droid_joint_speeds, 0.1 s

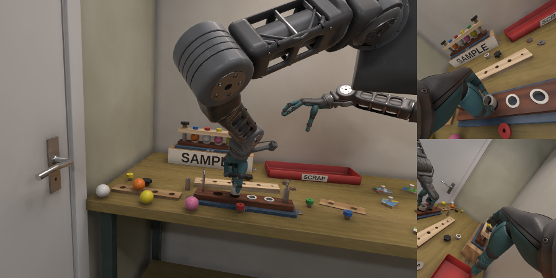R joints -44 31 25 139 83 -44 -47, 356 -263 1097, 38 32 -87, 67 55 50, 96, tips 15 -12 123, 21 106 124, 4 106 125, -13 107 122. L joints 48 62 -98 124 14 -39 53, 353 150 922, -1 0 -100, -77 64 1, 14, tips 16 -26 124, 15 -65 125, 7 -45 63, -10 -43 56. Torso joints 527. Base. Camera -126 874 1263, 63 -75 -22, -76 -65 6

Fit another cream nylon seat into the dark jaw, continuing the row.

[0.00, 0.00, 0.01, 0.00, 0.00, 0.00, 0.00, 0.00, 0.000, 0.000, 0.000, 0.000, 0.000, 0.000, 0.000, 0.000, 0.000, 0.000, 0.000, 0.000, -0.02, 0.00, 0.00, -0.03, -0.02, 0.02, 0.01, 1.00, 0.000, 0.000, 0.000, 0.000, 0.000, 0.000, 0.000, 0.000, 0.000, 0.000, 0.000, 0.000, 0.000, 0.000, 0.000, 0.00]
